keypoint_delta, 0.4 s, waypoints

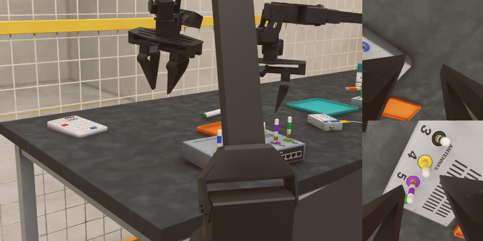R 192 243 1027, 0 100 1, -97 0 23, 36. L -35 185 953, -4 98 18, -85 -13 52, 36. Camera 376, 0 26 97, 100 -2 0

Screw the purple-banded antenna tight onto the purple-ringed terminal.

R510482503491499537510501462 L500500500
